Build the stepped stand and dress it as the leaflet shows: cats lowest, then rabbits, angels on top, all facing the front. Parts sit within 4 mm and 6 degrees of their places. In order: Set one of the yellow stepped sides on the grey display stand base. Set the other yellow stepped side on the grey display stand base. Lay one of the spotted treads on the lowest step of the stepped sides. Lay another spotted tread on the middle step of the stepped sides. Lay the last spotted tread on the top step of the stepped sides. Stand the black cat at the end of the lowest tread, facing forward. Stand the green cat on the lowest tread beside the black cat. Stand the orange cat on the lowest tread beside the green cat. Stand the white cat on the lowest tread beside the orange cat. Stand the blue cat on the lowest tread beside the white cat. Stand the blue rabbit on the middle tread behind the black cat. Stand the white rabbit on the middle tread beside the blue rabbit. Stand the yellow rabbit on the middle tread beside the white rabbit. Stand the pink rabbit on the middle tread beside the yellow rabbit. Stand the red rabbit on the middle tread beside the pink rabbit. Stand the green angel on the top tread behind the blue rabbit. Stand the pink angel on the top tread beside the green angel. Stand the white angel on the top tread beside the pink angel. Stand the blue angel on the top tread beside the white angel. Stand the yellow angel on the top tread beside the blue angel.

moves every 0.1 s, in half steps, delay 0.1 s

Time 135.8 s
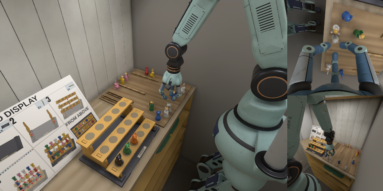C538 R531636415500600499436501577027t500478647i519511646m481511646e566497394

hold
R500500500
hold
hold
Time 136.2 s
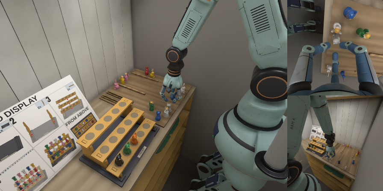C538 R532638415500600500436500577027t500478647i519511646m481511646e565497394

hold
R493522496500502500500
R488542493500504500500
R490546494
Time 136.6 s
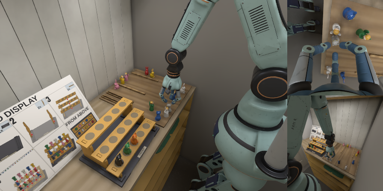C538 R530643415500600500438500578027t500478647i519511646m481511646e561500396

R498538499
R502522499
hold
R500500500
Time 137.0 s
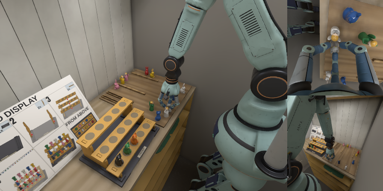C538 R530648415500600500438500578027t500478647i519511646m481511646e557503398

Rt500505500i496498500m504498500
hold
Rt500505500i496498500m504498500
Rt500505500i496497500m504497500
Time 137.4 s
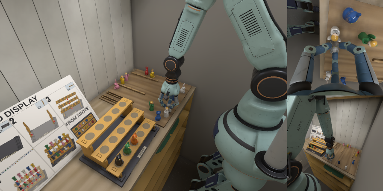C538 R530648415500600500438500578020t500483647i515509647m484510647e557503398

Rt500501500i496497500m500499500
Ri496497500
Rt500504498i496498498m505497498
Rt500509496i492496495m511494495
Rt500510496i492495495m512493494
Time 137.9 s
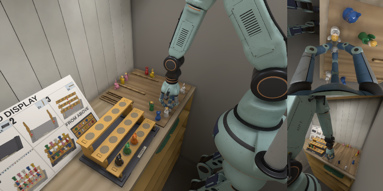C538 R530648415500600500438500578018t500483647i513507647m484509647e557503398

Ri492495495
hold
Ri491495495
Rm511493494
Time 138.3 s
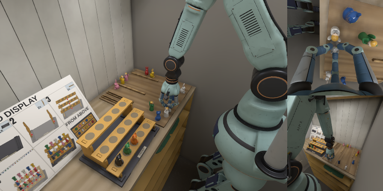C538 R530648415500600500438500578015t500485646i513507646m485509647e557503398

R500496500m512493494
R500480500
R500458500t500509496m512492494
R499432498i490494495
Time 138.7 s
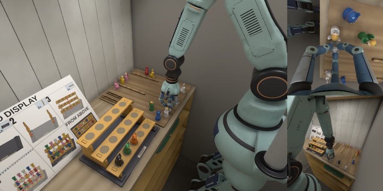C538 R530646415500600500438500578015t500485646i513507646m485509647e558502398

R497412495500496500500m512492493
R489408482500486500500t500510495i489494494m513491492
R477416469499476498500t500511495i488493493m514491492
R462442450499462498500
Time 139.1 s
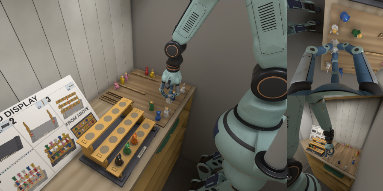C538 R528627412499600500432500574015t500485646i512507646m486509646e574491386

R450472435500450500500
R443502426500446500500
R443518426500444500500
R443528426498444501500
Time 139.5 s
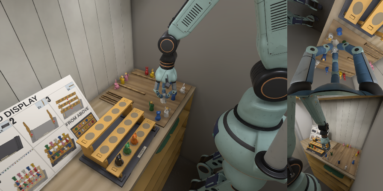C538 R517622398500600501410500544015t500485646i512507646m486509646e569492381

R443530426498444501500
R443530426498444501500
R445530426498444501500
R448530429498446501500
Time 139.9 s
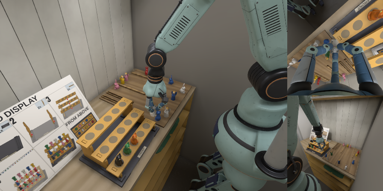C538 R505628382500600500400500503015t500485646i512507646m486509646e558498377

R449528433498448501500
R459522445498458501500
R471514462501472502500
R486508479501486502500
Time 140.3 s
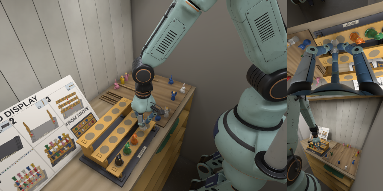C538 R495634368501600500405501469015t500485646i512507646m486509646e549503371

R496502493498496501500
R500500500
hold
hold
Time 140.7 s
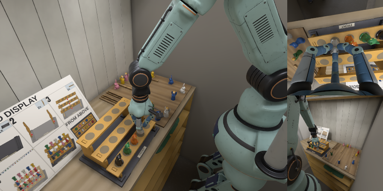C538 R494635367500600500406500465015t500485646i512507646m486509646e549504371

R500504500504496501500
R500510500506494500500i488494494m514490492
R501516498506494500500
R502518499t500508496i491496495m510493494
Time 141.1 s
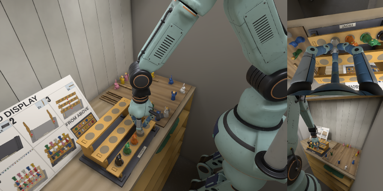C538 R494636367500600503407501462015t500485646i512507646m486509646e547505370

R502512499502498499500t500503499i497498499m504498499
Rt500499500i501500500m499501500
Rt500497500i503501500m498502500
Rt500495500i505502500m496502500
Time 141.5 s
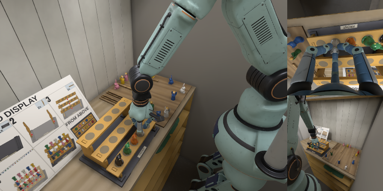C538 R494638367500600504408502461017t500484647i513508646m485509647e547505370

Rt500494500i506503500m496502500
Ri504503500m497501500
Rt500498500m499500500
hold
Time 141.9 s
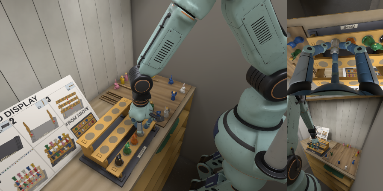C538 R494638367500600504408502461028t500478647i519511646m480511647e546505370

hold
R500478500i500500501
R501454502500502500500
R512436513500512500500
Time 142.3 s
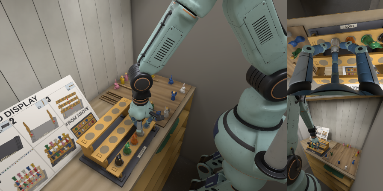C538 R494633367500600504408502462028t500478647i519511647m481511647e550503370

R523434531500524500500t500499500i501500500m499500500
R538468556499540502500
R549512574497552503500
R551536582496556501500
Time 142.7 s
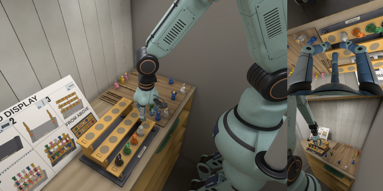C538 R502627378499600503401500488030t500477647i520511647m480511647e559497375

R551540582498556501500
R552540579498554501500
R551538575498552501500
R539532562499544498500
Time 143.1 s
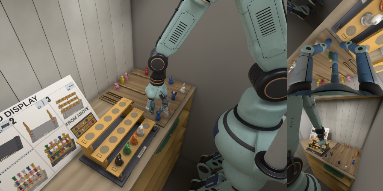C538 R513635395499600500404499529030t500477647i520511647m480511647e559498384

R526522545499530498500
R514510521500514500500
hold
R500500500
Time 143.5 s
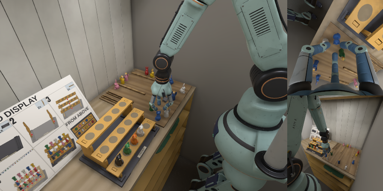C538 R517638401500600500409500543030t500477647i520511647m480511647e558499388

hold
R500502500500502500500
R495514497500504500500
R491530496500508500500
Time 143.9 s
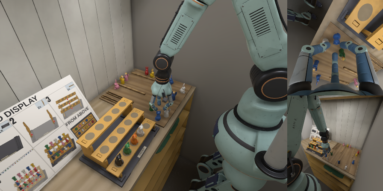C538 R517640401500600500410500544030t500477647i520511647m480511647e557500388

R491542496
R495550497500504500500
R498542499
R500528500
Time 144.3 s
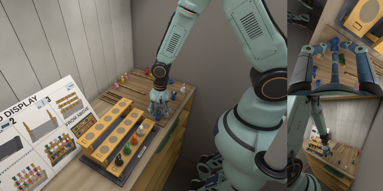C538 R515648400500600500412500547030t500477647i520511647m480511647e551505389

R500512500
R500504500
hold
Rt500505500i495497500m505498500
hold
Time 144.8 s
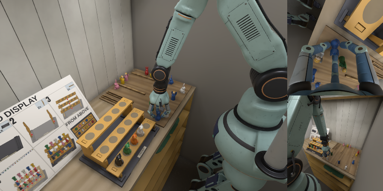C538 R515651400500600500412500547030t500477647i520511647m480511647e548507390

Rt500505500m505498500
Rt500505500i495497500m505497500
Rt500505500i495497500m505497500
Rt500505500i495497500m505497500
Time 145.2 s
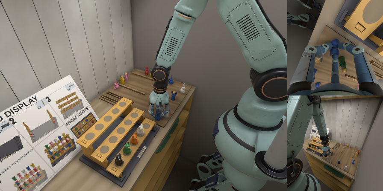C538 R515651400500600500412500547016t500484647i513508647m486508647e548507390

Rt500501500m501499500
Rt500504497i494497496m506496496
Rt500508495i489494493m511493493
Rt500512494i486492491m515491491
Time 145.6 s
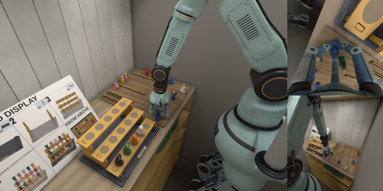C538 R515651400500600500412500547012t500485646i512507647m487507647e548507390

Rm514493492
hold
hold
R499478498500506500500t500510495
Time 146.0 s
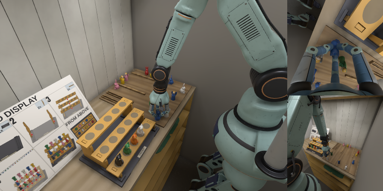C538 R515651400500600500412500547011t500486646i511507646m488507646e548507390

R497458495500514500500
R493460487500532500500
R489474482500550500500
R484480479500560500500
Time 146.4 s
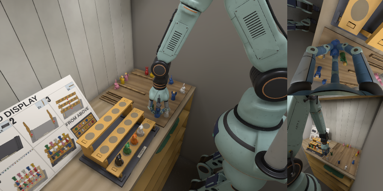C538 R514643398500600500425500566011t500486646i511507646m488507646e553503387

R484480479500562500500
R484480479500560500500
R486482479500560500500
R486482479498560501500
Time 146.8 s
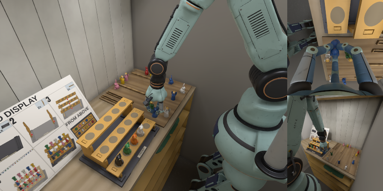C538 R510639393500600500462500593011t500486646i511507646m488507646e554501384

R486480479498560501500
R486480479500560500500
R484480479500560500500i488491492m513492492
R484480479500562500500
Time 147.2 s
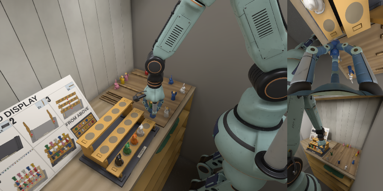C538 R507635389500600500507500600011t500486646i511506646m488507646e556500381

R484480479500562500500
R486480479500560500500
R486482479500560500500
R486482479500560500500
